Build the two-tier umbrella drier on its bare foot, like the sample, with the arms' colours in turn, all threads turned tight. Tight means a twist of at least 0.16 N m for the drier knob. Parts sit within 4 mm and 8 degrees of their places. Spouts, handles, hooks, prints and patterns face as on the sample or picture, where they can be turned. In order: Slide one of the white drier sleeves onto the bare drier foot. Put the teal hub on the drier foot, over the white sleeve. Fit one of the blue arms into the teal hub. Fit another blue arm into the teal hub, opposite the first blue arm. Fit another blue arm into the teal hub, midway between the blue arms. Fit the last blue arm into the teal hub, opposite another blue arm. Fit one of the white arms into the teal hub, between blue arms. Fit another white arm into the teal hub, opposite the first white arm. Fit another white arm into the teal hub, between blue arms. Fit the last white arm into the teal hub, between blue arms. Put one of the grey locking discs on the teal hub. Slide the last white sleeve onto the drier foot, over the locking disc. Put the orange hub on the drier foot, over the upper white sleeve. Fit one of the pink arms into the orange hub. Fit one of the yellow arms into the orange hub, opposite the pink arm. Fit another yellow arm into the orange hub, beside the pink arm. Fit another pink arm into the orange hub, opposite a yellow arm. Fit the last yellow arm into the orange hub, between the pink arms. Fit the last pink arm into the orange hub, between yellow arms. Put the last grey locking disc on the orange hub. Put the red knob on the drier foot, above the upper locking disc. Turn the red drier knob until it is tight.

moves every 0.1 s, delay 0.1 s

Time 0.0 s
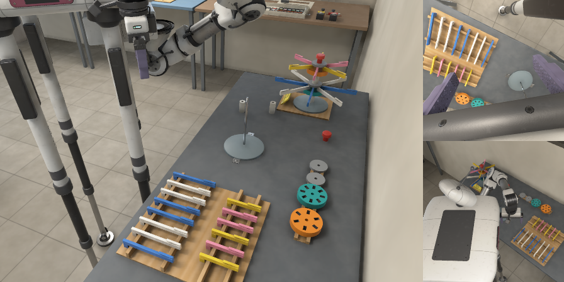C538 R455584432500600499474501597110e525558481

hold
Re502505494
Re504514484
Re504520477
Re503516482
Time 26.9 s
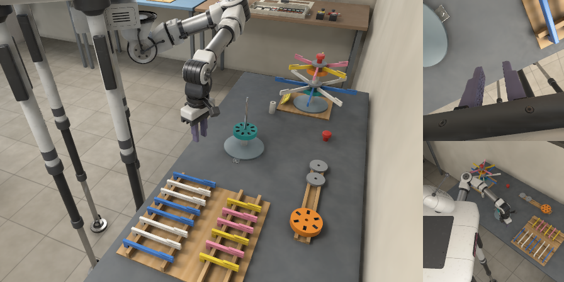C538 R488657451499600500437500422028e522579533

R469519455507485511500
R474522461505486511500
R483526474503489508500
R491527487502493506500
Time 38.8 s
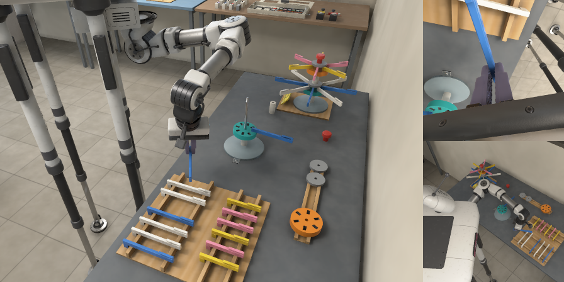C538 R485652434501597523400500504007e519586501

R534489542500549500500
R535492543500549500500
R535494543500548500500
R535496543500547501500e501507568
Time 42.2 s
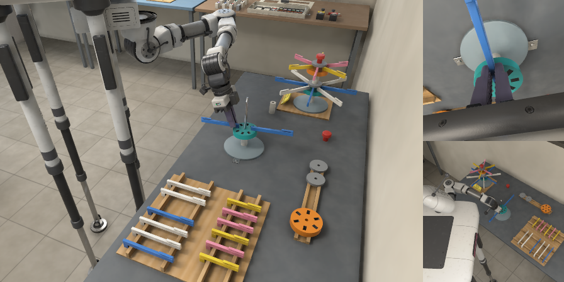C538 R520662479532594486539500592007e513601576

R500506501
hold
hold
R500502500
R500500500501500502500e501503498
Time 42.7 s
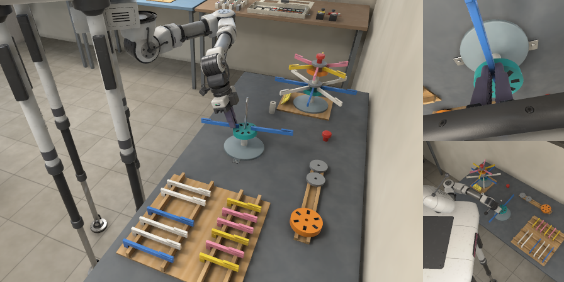C538 R520662479533593486539500592007e513601577

R501498500502500505500
R501497500503500507513
R501497500503500506500
hold
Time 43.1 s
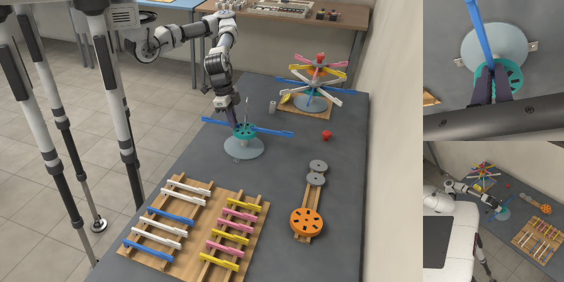C538 R520661479527596488539500592007e514601576

hold
R500499500
R500492500
R499484499500498500500
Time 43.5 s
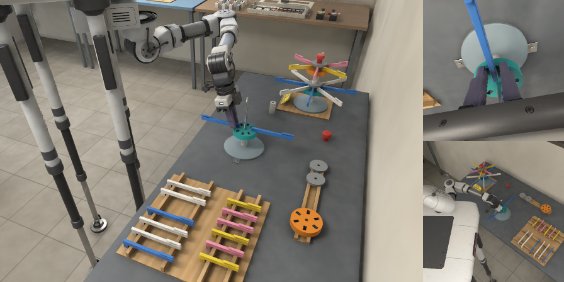C538 R520661479525596489539500592020e514601575

R496476494500487500500
R491474486500475500500
R481480473500466500500
R473489462500461500508
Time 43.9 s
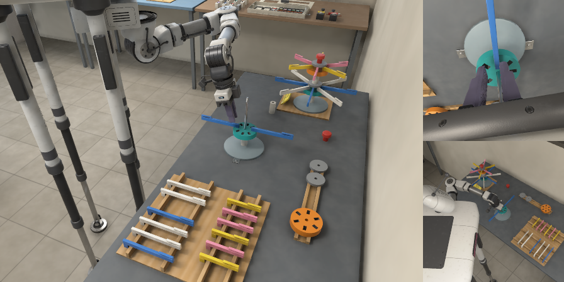C538 R518652477526596493524500597020e516595570

R468496455500459500500
R466501454500458500500
R465505454500456500500e505484421
R466507455499453500500e496482424
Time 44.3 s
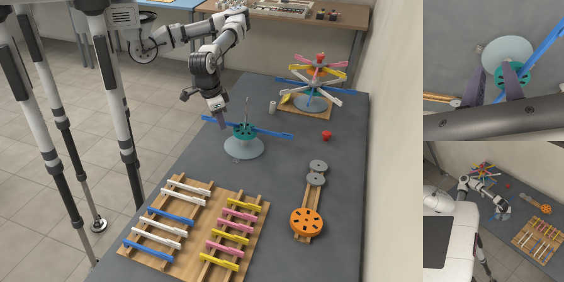C538 R506650460525596508469500595028e524589540

R466507455499451500500e493491431
R466508456499449500500
R467508457500448500500
R467508457500448500500
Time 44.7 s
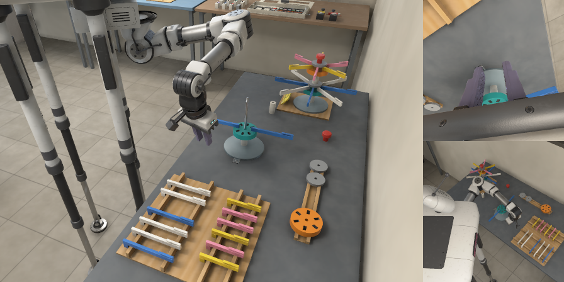C538 R492652442515597521417500555028e522585511

R466508455499449500500
R465509454499450500500
R465510452499452500500
R465511451500455500500
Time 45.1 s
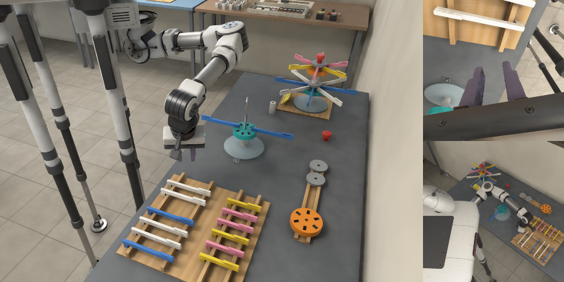C538 R478656424497597525401500488028e516589492

R466512450500458499500
R467515452499459499500
R470519456499460500500
R476522463499462500500
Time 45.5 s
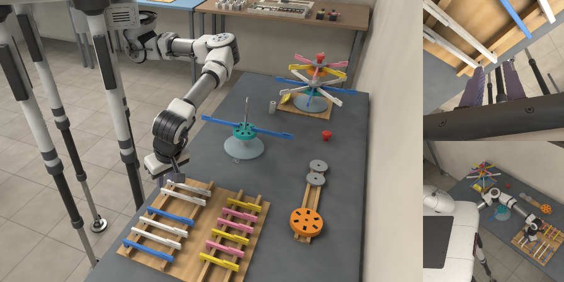C538 R464660404483597519425500433028e507593477

R485524476499471500500
R493525489499481500500
R499524497499491500500
R500521500
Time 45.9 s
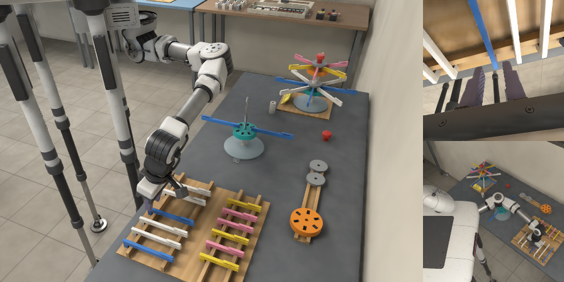C538 R457670394476597510459499409028e504598471

R501512500
hold
R500500500
hold
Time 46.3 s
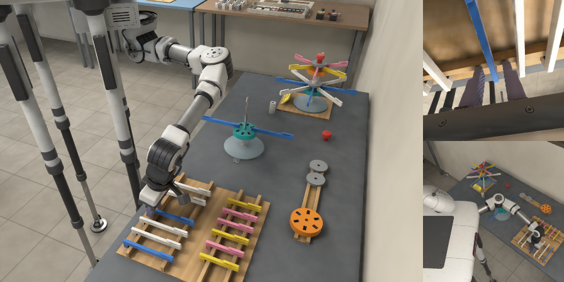C538 R457675394476597509461499408028e504600471

hold
R500500500500500500472
hold
hold
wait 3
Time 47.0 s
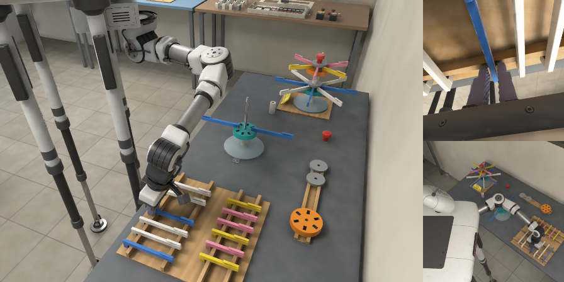C538 R457675394476597509461498408008e504600471

hold
hold
R500496500
R500488500
R503478500500498500500
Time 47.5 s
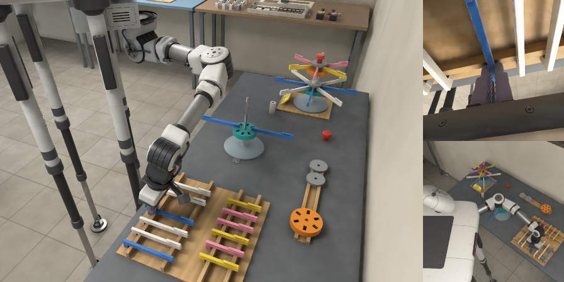C538 R457674394476597509461498408007e504600471

R509469500500495500500
R516467507501490500500
R521470520501486500500
R524476535500484500500
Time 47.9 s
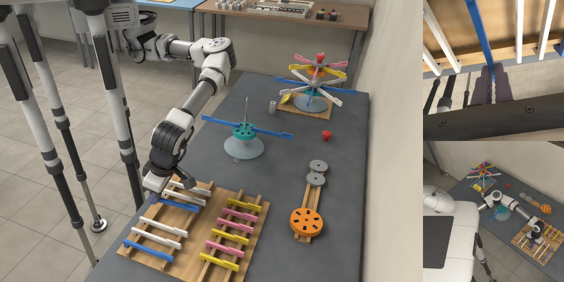C538 R461663395475597507470499405007e506594474

R522480544500485501500
R519483550500486501500
R516485552501487501500
R515485553501488500500
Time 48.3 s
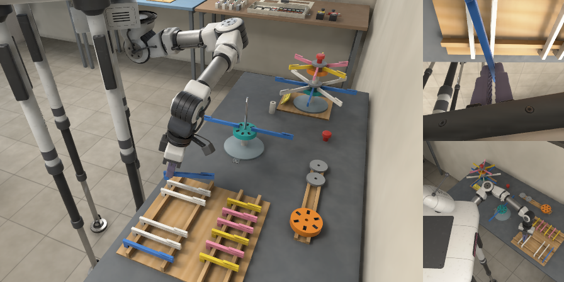C538 R470655413474597501491498400007e516586494

R515486553501489500500
R516487553500489500500
R516488553501489501500e507499563
R518489553501489501500e506509565
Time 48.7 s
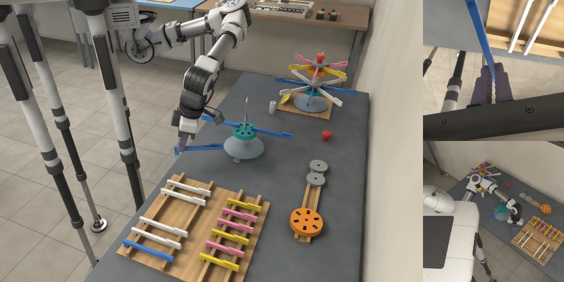C538 R476649435474597497507498400007e521578518

R520490552501489501500e500506565
R522490551500488500500e492498566
R523490551500487500500e486497566
R527492549500486500500
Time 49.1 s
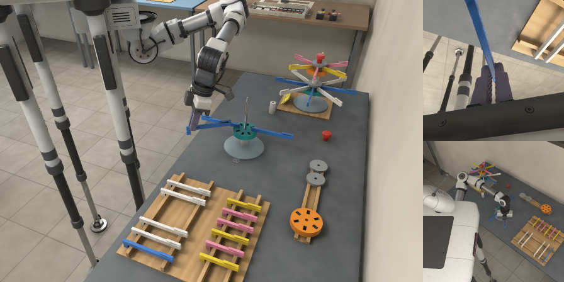C538 R484645455474596492523499403007e521579544

R531494547501485501500
R534496544501484501500
R538498541500482501500
R543501536500480500500
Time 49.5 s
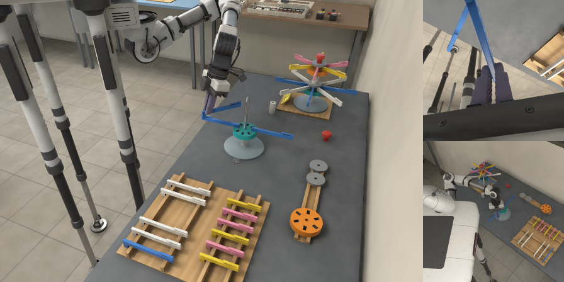C538 R497643474475596487544499410007e512579569

R548505530500478500500e480506532
R552509521500476500500e488507519
R554514513500474500500
R551517505500472500500
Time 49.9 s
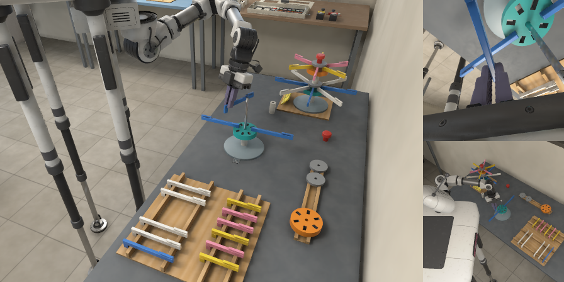C538 R517645485480596480569499428007e504581583

R544520499500472500500
R531520495500476499500
R517518496500484499500
R505512498499492499500
